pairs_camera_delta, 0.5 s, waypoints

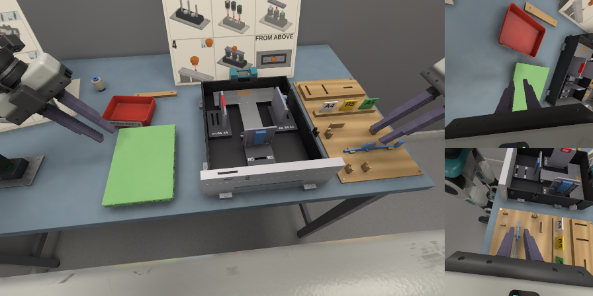R 381 -36 469, -50 53 69, -11 -83 55, 26. L -277 -38 459, 42 47 78, 81 -59 -9, 24. Base. Head -6 56. Camera 443, 0 -56 -83

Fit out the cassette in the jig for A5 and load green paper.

R: position x=+0 y=+22 z=+35 rotation rx=-0.1 ry=+0.3 rz=-0.1 | base forward=+0 left=+0 turn_left=+0.0
